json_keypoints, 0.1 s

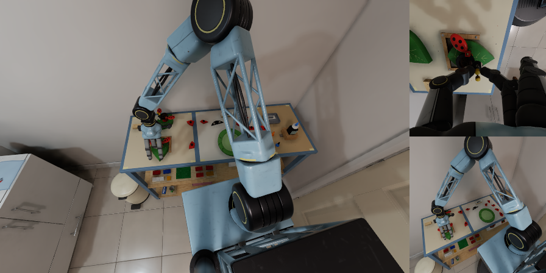R 537 337 996, 0 7 -100, -99 14 1, 11, tips 0 -19 176, 30 100 175, 0 15 178, -30 95 176. Camera 8 186 1772, 53 -14 -83, -25 -97 0
{"arm": {"points": [537.6, 328.7, 1115.9, 552.6, 334.5, 996.0, 522.2, 338.9, 996.3], "thumb": [0.0, -18.8, 175.7], "index": [30.3, 100.0, 175.2], "middle": [0.0, 15.2, 178.0], "ring": [-30.3, 94.7, 176.5]}}

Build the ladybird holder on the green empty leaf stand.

{"arm": {"points": [537.8, 328.9, 1120.7, 556.6, 334.1, 1000.7, 518.4, 339.7, 1001.2], "thumb": [0.0, -22.6, 175.7], "index": [30.3, 106.3, 171.9], "middle": [0.0, 20.0, 178.1], "ring": [-30.3, 99.7, 173.5]}}
